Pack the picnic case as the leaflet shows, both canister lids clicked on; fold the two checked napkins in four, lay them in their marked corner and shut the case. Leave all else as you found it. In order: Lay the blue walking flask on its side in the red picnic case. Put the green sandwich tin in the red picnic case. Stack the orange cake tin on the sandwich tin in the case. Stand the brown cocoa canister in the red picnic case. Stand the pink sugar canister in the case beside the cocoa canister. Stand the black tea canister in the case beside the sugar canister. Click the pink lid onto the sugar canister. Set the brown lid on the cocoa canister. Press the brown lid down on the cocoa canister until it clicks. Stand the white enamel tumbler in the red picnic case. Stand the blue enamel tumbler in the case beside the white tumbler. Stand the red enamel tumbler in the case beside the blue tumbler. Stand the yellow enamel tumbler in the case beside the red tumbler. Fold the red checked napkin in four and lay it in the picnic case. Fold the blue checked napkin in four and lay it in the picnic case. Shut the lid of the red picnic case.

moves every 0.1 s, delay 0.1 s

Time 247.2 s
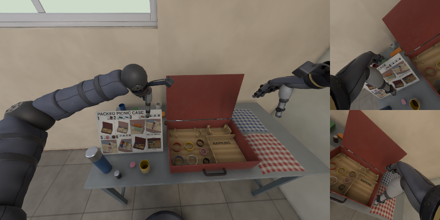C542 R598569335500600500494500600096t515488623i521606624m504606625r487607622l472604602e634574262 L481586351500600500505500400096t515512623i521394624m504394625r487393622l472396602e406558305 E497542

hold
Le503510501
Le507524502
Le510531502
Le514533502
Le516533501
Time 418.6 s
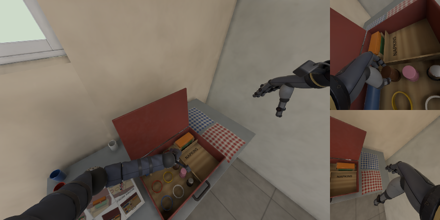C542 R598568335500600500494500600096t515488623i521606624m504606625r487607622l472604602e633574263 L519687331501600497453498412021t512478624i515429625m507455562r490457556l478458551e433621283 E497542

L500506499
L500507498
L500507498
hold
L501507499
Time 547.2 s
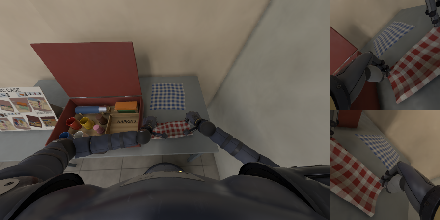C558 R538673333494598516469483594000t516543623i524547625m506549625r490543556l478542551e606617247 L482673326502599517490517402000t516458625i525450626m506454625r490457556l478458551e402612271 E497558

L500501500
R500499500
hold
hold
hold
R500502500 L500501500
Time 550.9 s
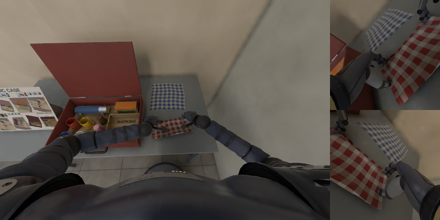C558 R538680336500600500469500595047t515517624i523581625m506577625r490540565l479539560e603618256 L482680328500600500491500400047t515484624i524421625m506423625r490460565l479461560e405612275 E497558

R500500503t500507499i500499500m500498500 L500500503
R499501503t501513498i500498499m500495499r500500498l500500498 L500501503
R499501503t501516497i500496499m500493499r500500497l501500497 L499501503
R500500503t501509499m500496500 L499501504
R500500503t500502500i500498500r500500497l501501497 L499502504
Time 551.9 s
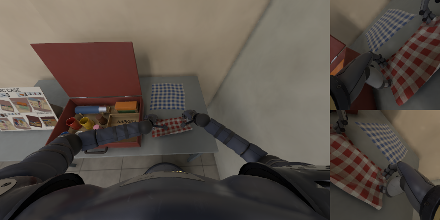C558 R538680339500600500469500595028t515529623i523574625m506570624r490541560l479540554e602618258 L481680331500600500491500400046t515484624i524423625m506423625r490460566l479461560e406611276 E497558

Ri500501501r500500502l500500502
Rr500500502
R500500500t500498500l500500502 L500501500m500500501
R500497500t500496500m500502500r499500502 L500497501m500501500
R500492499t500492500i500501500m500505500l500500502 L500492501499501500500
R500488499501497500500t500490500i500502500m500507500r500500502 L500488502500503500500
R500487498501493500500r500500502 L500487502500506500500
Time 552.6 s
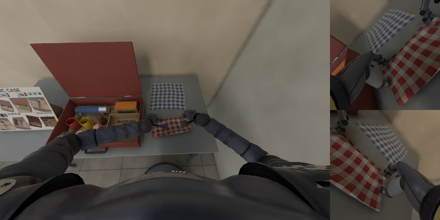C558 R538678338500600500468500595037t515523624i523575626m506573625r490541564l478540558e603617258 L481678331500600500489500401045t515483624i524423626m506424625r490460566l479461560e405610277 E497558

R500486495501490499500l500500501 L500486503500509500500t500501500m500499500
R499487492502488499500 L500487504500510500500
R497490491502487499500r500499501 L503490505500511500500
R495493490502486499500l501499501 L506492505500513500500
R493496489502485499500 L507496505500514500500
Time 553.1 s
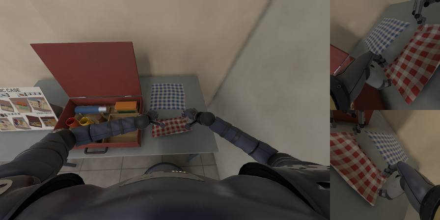C558 R537671335501600504449497586045t515517624i523577626m506577625r490540566l478540559e610612260 L482671333500600500472500404046t515483624i524423626m506423625r490460566l479461560e401605281 E497558

R491498488502484499500 L508498506500514500500e499488512
R491499487503483498500 L509499507500515500500
R490500487503482498500 L510500506499516500500
R490500487502482499500 L511500505499516500500
R489500488502482499500 L511499505500516499500
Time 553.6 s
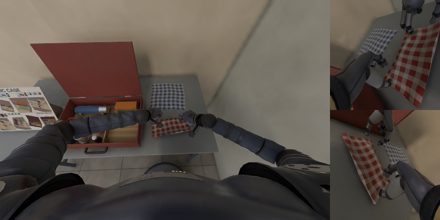C558 R533671329503600509427496568045t515517624i523577626m506577625r490540566l479539560e613608262 L486671336499600500449500414046t515483624i524423626m506423625r490460566l479461560e402600286 E497558

R489500488503482498500 L511500505500516499500
R488500488503482498500 L512500505500516500500
R488500488503482499500 L512500504500516500500
R488500489502482499500 L512500503500516500500
R488500491502482498500 L513500502500516500500e512482519
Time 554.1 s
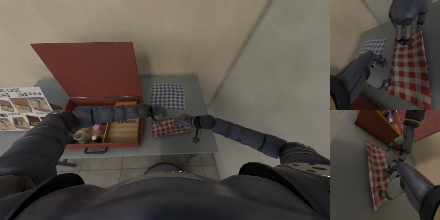C558 R526671322501599516407495537045t515517624i523577626m506577625r490540566l479539560e615603269 L493671339500600500423500436046t515483624i524423626m506423625r490460566l479461560e406592295 E497558

R488500492503482498500 L512500501500515500500
R488501494503483499500 L512500500500515500500
R488501496502484499500 L512500499499515500500
R488500498502485499500 L512500499500514500500
R488500500502485499500 L511500500500512500500
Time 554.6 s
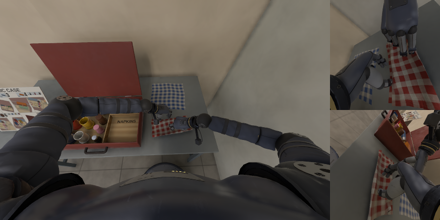C558 R520671319498598521400497505045t515517624i523577626m506577625r490540566l479539560e612601277 L500671339499600500408499460046t515483624i524423626m506423625r490460566l479461560e414583304 E497558

R489501500502486498500 L511501499500511500500
R489500500502488499500 L510500500500511500500
R490501500501490499500 L509501499500509500500
R491501500501492499500 L509501499500507500500
R492500501 L508501498
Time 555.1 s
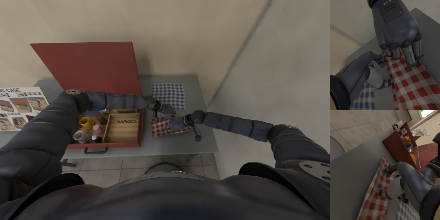C558 R514671319496597523402500482045t515517624i523577626m506577625r490540566l479539560e607600284 L505671339499600500402499478046t515483624i524423626m506423625r490460566l479461560e420583307 E497558

R494501501 L506500499e506499502
L504500499e504498502
R499500499 Le502500501
hold
hold
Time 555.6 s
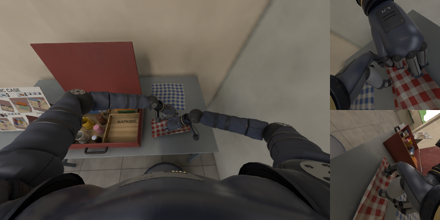C558 R512672319495597523402500480045t515517624i523577626m506577625r490540566l479539560e606601284 L508671339499600500402499480046t515483624i524423626m506423625r490460566l479461560e422583307 E497558

hold
hold
R500503500 L500503500500501499500
R500506500500500501500 L500506500
R500508500 L500509499
R500509501500500501500 L500510499
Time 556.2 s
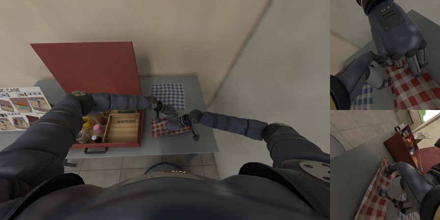C558 R512674319494597523402499481045t515517624i523577626m506577625r490540566l479539560e606602284 L508674339500600500402500481046t515483624i524423626m506423625r490460566l479461560e422585307 E497558

R500510501500500502500 L500510499500501500500
R500510500 L500509500
R500509500500501501500 L500509499500501499500
R499507500499501501500 L500508499
hold
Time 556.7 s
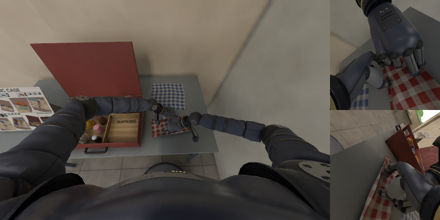C558 R512678319493597523402497481045t515517624i523577626m506577625r490540566l479539560e605603283 L508678338501600500402501482046t515483624i524423626m506423625r490460566l479461560e423589305 E497558

hold
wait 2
R500502500 L500502499
R500504501 L500504500
R500505501 L500504500
R500504501 L500504500
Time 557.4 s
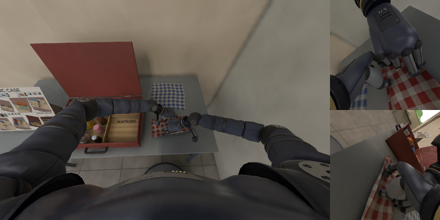C558 R511680320492597523402496481045t515517624i523577626m506577625r490540566l479539560e604604284 L508680338501600500402501482046t515484624i524423626m506423625r490460566l479461560e424590304 E497558

R500504501 Lt500499500i500500499
R500505501
Rt500501501
R501504501
Lt500498500
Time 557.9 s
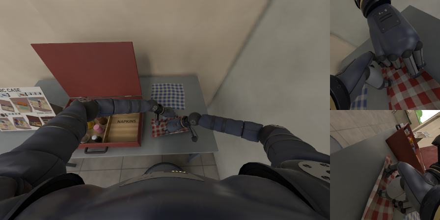C558 R511680320492597523402496481045t515516624i523576625m506577625r490540566l479539560e604604284 L508680339501600500402501482046t515484624i524423625m506423625r490460566l479461560e424591305 E497558

Ri501501500
hold
Ri501501500
Lm500500501
Ri500501500 Lt500497500
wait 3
Rt500506500i500496500m500495500 Lt500494500i500504501m500506500
Ri500495500 Lt500495500
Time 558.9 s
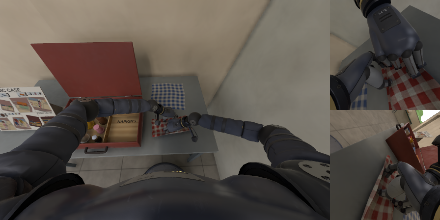C558 R511680320493597523402497482045t515517625i524577625m506577625r490540566l479539560e604604284 L508680339501600500402501482045t515483624i524423625m506423626r490460566l479461560e424591305 E497558

R501504500m500495500 Lt500495500i500505500m500506500
R501503500t501506500i500495500m500495500 Lt500495500i500506500m500506500
R501504500t501506500i500495500m500495500 Li500506500m500506500
Rt501506500i500495500m500495500 Lt500495500i500506500m500506500
Rt501507500i500494500m500495500 Lt500494500i500506500m500506500
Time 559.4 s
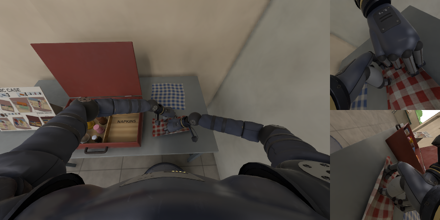C558 R511680320492597523402496481032t514523625i524573626m506568625r490540566l479539560e604604284 L508680339501600500402501482032t515479625i524431626m506433626r490460566l479461560e424591305 E497558

Rt501507500i500494500m500495500 L499503500t500494500i500506500m500506500
Rt501507500i500493500m500495500 Lt501493500i500506500m500506500
Rt501507499i500492499m500495500 Lt501492500i500507500m500506500
R503505501t500507499i500491499m500495500 Lt500492499i500507499m500506499
Rt500506499i499491499m500494500 Lt500492499i500507499m500506499
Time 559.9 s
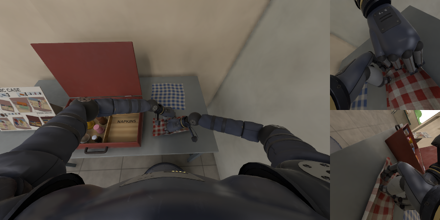C558 R511680320491597523402495481019t515531625i524570626m506561626r490540566l479539560e604604284 L508680339501600500402501482019t515474625i524440626m507440626r490460566l479461560e424590305 E497558

Rt500504500m500494500 Lt500492500i500506500m500506500
Rt500504500i499492499m500494500 L500504500t501493499i500505500m500505500
Rt500504500i500492499m500494499 Lt501492500i500505500m500506500
Rt500505500i500492499m500494499 Lt500495499i500506499m500501499
Rt500505500i500492499m500494500 Lt501484496i498506498m499507497r500500499l500500499
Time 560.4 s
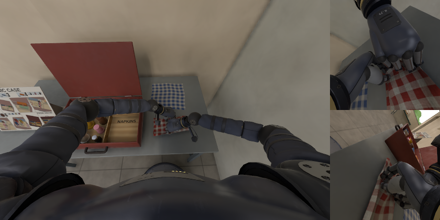C558 R511680320491597523402495481004t515539625i524563626m506552625r490540566l479539560e604604284 L508680339501600500402501482005t515468626i524449626m507447626r490460566l479461560e425591305 E497558

Rt500506500i500492499 L498504499t503470489i496513495m498514493r500500497l500500497
Rt500506500i500491499 Lt505461481i494517492m498519490l501500497
Rt500506499i499491499 Lr500500497
R504506500t500506499i499491499 Lt505462481i493517492m500515491r500500497l501499498
Ri499490498 Ll501500498
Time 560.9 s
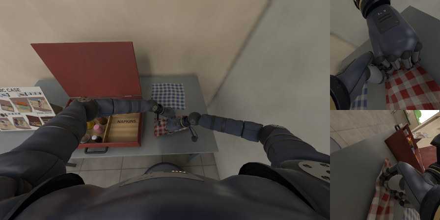C558 R510679320491597523402495482000t515542626i525557627m507549627r490540566l479539560e604604284 L508680339501600500402501482000t515465625i524451625m505451624r490460563l479461557e424591305 E497558

Ri499490497 L500504500t505462481r500500497l500500498
Rt501517494i498491496m499491495r500500499l500500499 Lm499516491l500500498
R504505500t502530487i496487494m498485491r500500497l500500497 Lr500499497l500500498
Rt504540479i495484492m496481487l501500497 Ll500499498
R503505500r500500497 Lt505461481r500499498l500499498
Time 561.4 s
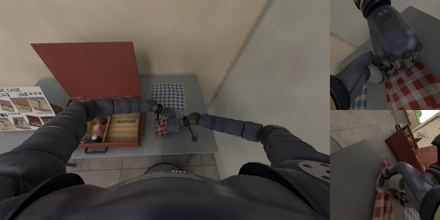C558 R511680320491597523402496482000t516545625i525550625m507549627r490540565l479539559e604604284 L508680339501600500402501482000t515465625i525452625m506451625r490460559l479460554e424591305 E497558

Rr500500497l501501497 Lr499499498
Ri496483492m497483489 L499503500l500499499
Rr500500497l500500498 Lr500499499l500499499
Rr500501497l500500498 L499504500r500498499
Rt504534481i494486493l500500498
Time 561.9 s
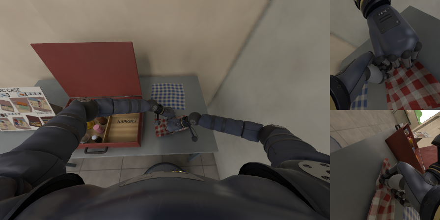C558 R511680320491597523402496481000t516548624i525549625m506547625r490540561l479540555e604604284 L508680339501600500402501482000t515465625i525452625m506451625r490458556l478459551e424590305 E497558

Rr500501498l500501498
Rr500501498l500501498
Ri496485492
Ri497484492r500501499l500501499
Rr499501499
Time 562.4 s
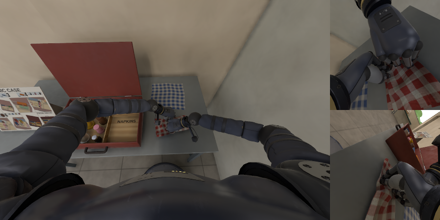C558 R511680320492597523402496481000t515549624i523550625m506547625r490541557l478541552e604604284 L508680339501600500402501482000t515465625i525452625m506451625r490457556l478458551e424591305 E497558

R502504500i495486493r499501499
Ri496485493r500501499
Rr500501499
Ri495486493
hold
hold
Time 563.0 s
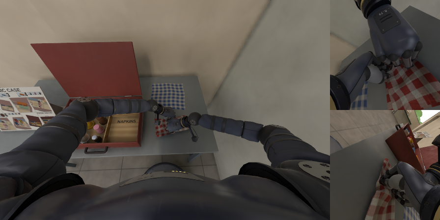C558 R511680320492597523402496481000t515550624i524549625m506547625r490543556l478541551e604604284 L508680339501600500402501482000t515465625i525452625m506451625r490457556l478458551e424591305 E497558

hold
hold
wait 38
R502497499t504531482i495487493m498484490
R503491499t502517491i497495497m499495495r500499502l500499501
R502486501501499500500t500489500i500510500m500514501r500499503l501498505
